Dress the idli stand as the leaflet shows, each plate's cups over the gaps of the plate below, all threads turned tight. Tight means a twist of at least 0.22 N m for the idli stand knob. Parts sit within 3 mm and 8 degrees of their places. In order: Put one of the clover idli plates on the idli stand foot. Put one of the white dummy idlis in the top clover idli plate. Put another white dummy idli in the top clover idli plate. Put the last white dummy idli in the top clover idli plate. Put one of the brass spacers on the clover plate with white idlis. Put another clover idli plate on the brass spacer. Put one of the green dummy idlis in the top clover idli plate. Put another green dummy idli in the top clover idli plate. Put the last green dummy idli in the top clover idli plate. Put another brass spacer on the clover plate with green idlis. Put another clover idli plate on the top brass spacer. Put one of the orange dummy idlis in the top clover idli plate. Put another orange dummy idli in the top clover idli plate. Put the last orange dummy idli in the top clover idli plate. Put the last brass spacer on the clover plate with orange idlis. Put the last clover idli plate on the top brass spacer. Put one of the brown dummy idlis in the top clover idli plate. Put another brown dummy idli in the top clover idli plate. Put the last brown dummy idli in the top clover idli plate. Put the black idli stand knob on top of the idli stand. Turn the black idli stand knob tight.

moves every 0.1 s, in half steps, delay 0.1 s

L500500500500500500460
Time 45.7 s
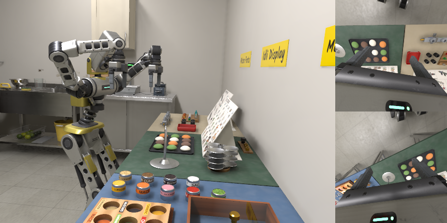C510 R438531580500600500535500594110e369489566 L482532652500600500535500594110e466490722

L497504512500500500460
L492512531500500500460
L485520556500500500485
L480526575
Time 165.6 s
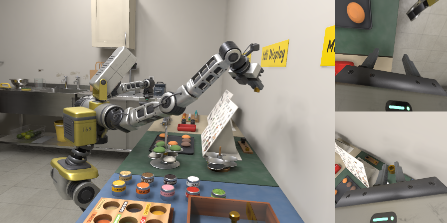C510 R587517494569556547556500417020e504536496 L474584658500600499404500529066e412545690

R499500498498502499500 B500500422
B500500420
B500500419
L502500501 B500500418
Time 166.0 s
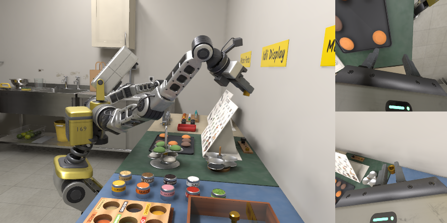C510 R563517454578556528534500406020e483537475 L492584639499600500414500551066e439545686

B500500418
B500500419
B500500421
B500500423
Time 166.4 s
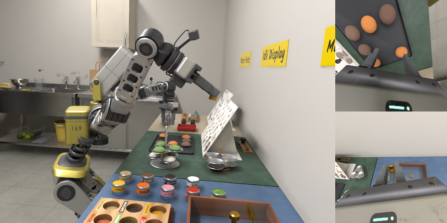C510 R528517418583556508510500400020e456537459 L505584616499600500429500571066e466545674

B500500427
B500500431
B500500436
R502500501 L499500502 B500500441
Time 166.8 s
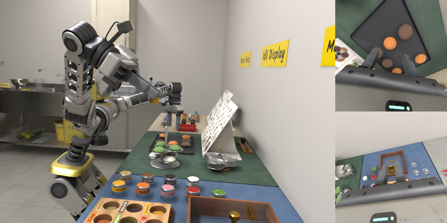C510 R490517395582556489487500401020e428537450 L512584593499600500447500585066e486545658

B500500447
B500500454
R501498502 B500500461
B500500468
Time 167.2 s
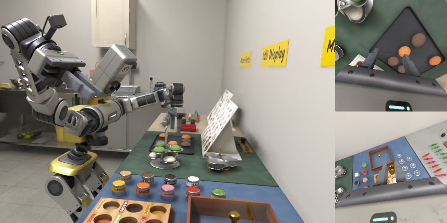C510 R459518384579556476471500404020e408537448 L514584575499600500462500592066e499545644

R502500501 B500500475
L499500502 B500500484
R504500501500498500500 B500500492
hold
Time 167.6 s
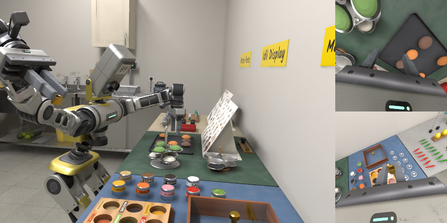C510 R444517380577556470464500407020e397537449 L513584567499600500469500595066e504545636

hold
hold
hold
R511506521501494498500
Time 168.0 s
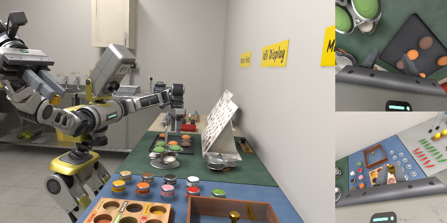C510 R444517380577556470464500407020e398537449 L513584567499600500469500595066e504545636

R521512547501486498500
R531518572503476497500
R538522593503470497500
R542526602503468497500
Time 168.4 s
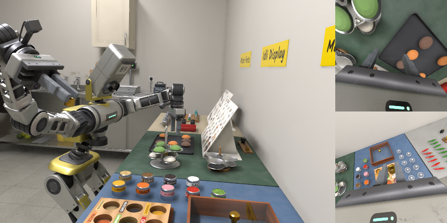C510 R450521395582554482479501402020e393549445 L513584567499600500469500595066e504545636

R543526604503466495500
R543526604503466495500
R543526606503466495500
R541524606503466495500
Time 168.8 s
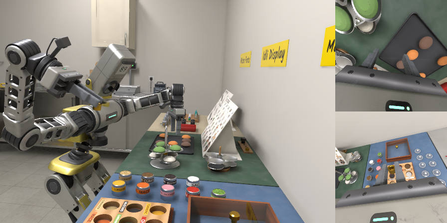C510 R458526414585552501500502400020e388557445 L513584567499600500469500595066e504545636

R541524604503466495500
R541526604503466497500
R541526604503468497500
R541524604503468495500
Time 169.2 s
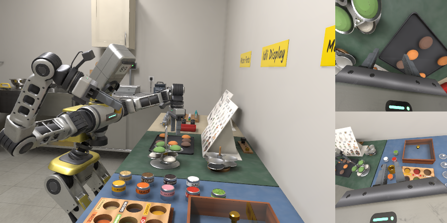C510 R468532440583549525527504404020e383562446 L513584567499600500469500595066e504545636

R541524604503466495500
R539526603503466495500
R539524603503468495500
R539524603503468495500
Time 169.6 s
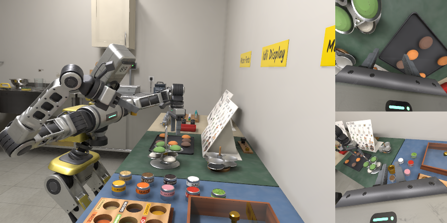C510 R477538462576545546549504413020e383562446 L513584566499600500469500595066e504545636

R539524603503468497500
R538524601503468497500
R536524600503468495500
R536526600502468494500e540480496
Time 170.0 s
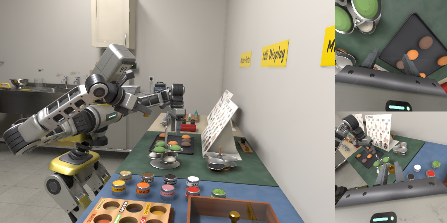C510 R484542482566543562567504426020e388561445 L513584567499600500469500595066e504545636

R536526600502468494500e549476496
R536524600503468495500e558472499
R536524598503468497500e568480499
R535524596501470496500e578480504
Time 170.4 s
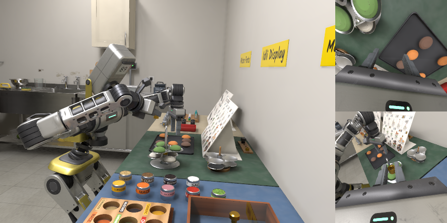C510 R492548504550539577583503444020e399556444 L513584567499600500469500595066e504545636

R535526596503470495500e582484509
R532526591503470495500
R529528580501474496500
R519532555501482498500
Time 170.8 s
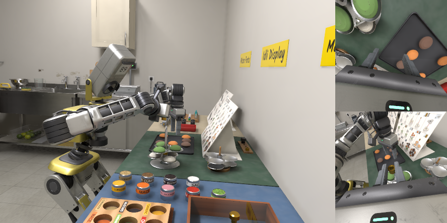C510 R500554525532537587594501465020e417552446 L513584567499600500469500595066e504545636

R511534530502490499500
R503528511
R501520504
R500518500
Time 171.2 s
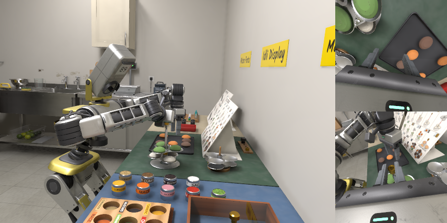C510 R502560531527535590596500472020e425554447 L513584566499600500469500595066e504545636

R501516498
hold
R500502500
hold
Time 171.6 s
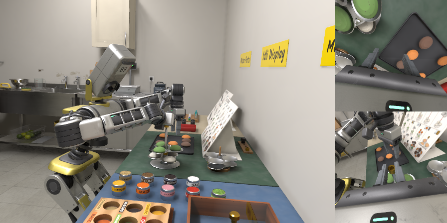C510 R502563531527536590596500471020e425556447 L513584567499600500469500595066e504545636

hold
R500516500
R500532500
R501546498
R498556499
